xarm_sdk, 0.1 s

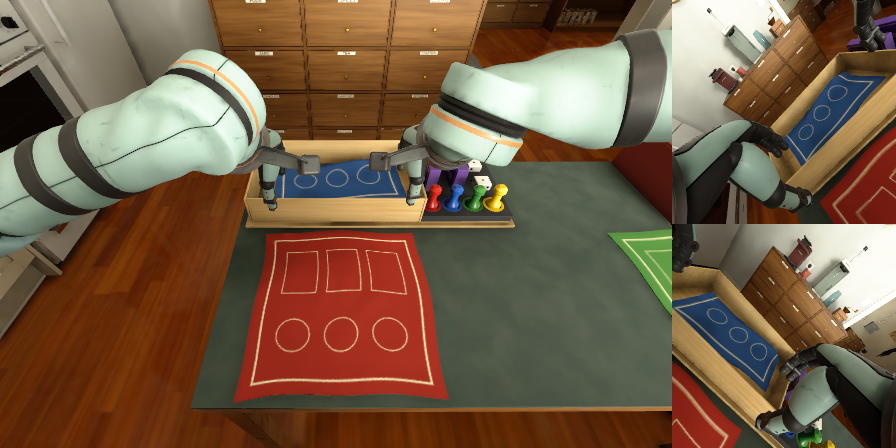R 612 -104 110, 10 0 -100, 100 0 10, 54, tips 13 6 104, 18 73 105, 3 73 105. L 599 88 112, 8 -1 -100, -100 0 -8, 54, tips 13 -6 105, 18 -73 105, 3 -73 105. Base. Head 0 28. Camera 267 0 402, 67 0 -75, 0 -100 0
right.set_servo_cartesian([611.7, -104.1, 110.2, 174.5, -0.1, 90.0])
right.set_gripper_position(571)
right.move_thumb(12.5, 6.2, 104.4)
right.move_index(17.9, 73.0, 105.3)
right.move_middle(3.2, 72.9, 104.9)
left.set_servo_cartesian([599.4, 87.9, 111.9, -175.4, -0.4, -89.9])
left.set_gripper_position(571)
left.move_thumb(12.5, -6.0, 104.5)
left.move_index(17.7, -72.9, 105.3)
left.move_middle(3.2, -72.5, 105.4)
base.move(0.0, 0.0, 0.0)
head.move(0.1, 28.0)

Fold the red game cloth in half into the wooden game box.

right.set_servo_cartesian([582.3, -104.1, 109.7, 176.0, -0.1, 90.0])
right.set_gripper_position(573)
right.move_thumb(12.6, 6.1, 104.3)
right.move_index(17.8, 73.2, 105.3)
right.move_middle(3.3, 73.1, 104.8)
left.set_servo_cartesian([571.2, 86.9, 110.2, -176.6, -0.4, -90.3])
left.move_thumb(12.6, -5.3, 104.5)
left.move_index(17.7, -72.5, 105.1)
left.move_middle(3.3, -72.7, 105.4)
base.move(-0.1, 0.0, 0.0)
